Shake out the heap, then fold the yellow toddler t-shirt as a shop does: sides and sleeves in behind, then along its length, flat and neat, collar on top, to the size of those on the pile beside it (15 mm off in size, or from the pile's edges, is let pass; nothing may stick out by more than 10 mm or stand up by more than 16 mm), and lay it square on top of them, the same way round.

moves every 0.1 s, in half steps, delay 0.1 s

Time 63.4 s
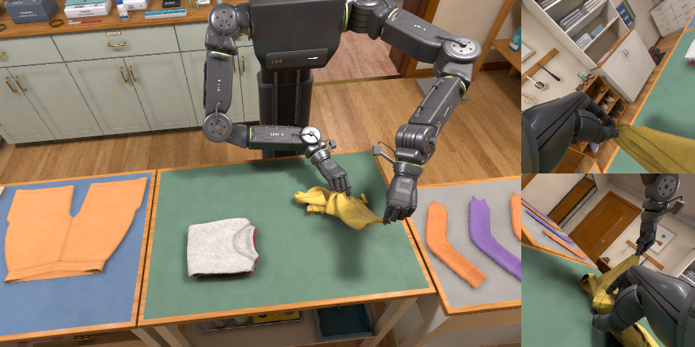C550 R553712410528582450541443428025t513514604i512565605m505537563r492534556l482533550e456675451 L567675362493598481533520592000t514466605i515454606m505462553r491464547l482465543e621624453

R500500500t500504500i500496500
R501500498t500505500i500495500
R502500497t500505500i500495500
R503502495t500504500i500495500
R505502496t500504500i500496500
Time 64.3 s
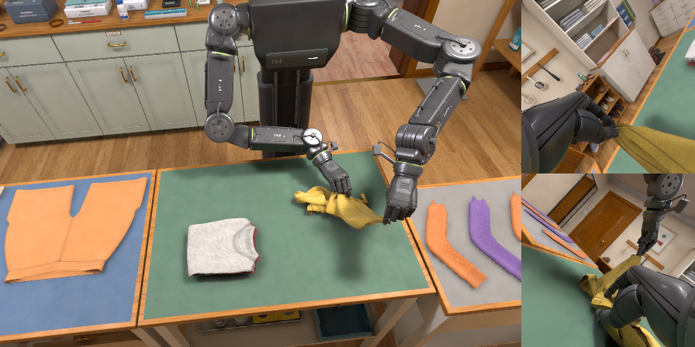C550 R554713409528582450541443428011t513522605i513555605m505537563r492534556l482533550e458676450 L567675362493598481533520592000t514466605i515454606m505462553r491464547l482465543e621624453

Rt500504500i501495500
Rt500505500i501495500
Rt500505500i500495500
Rt500505500i500495500
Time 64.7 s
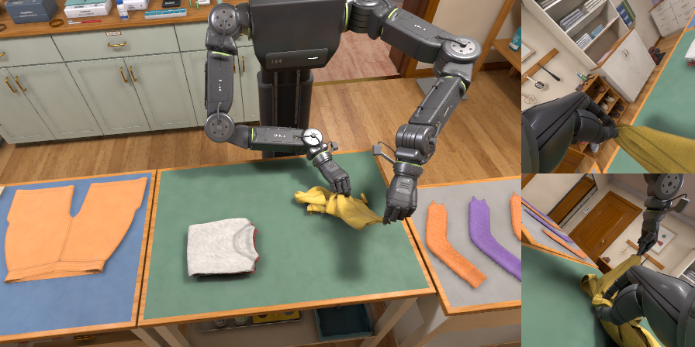C550 R554713408528582450541443428004t513527605i514549606m505537563r492534556l482533550e458675450 L567675362493598481533520592000t514466605i515454606m505462553r491464547l482465543e621624453

Rt500505500i501494500
Rt500506500i501494499
Rt500506499i501494498
Rt500508499i501493498
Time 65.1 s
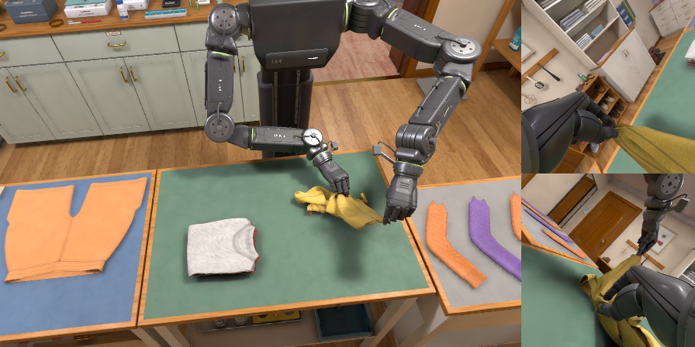C550 R554713408528582450541443428000t513531605i514545606m505537563r492534556l482533550e458675450 L567675362493598481533520592000t514466605i515454606m505462553r491464547l482465543e621624453

Ri500497499
Rt501511496i502490496m500500499r500500499
Rt501519493i503482493m500500497r500500497l501500498
Rt502524490i504479490
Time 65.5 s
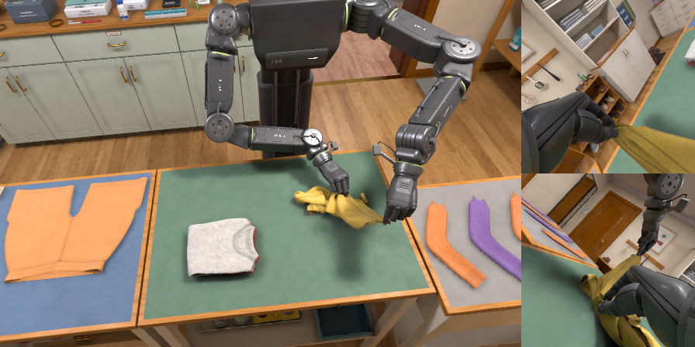C550 R554713408528582450541443428000t513532606i514544606m505537562r492534555l482533550e458675450 L567675362493598481533520592000t514466605i515454606m505462553r491464547l482465543e621624453

R496494503m500500497
R494484503m500500497r500500498l501500498
R493474505502500501500r500500498
R491466504504500500500m500500497r500500498l500500498
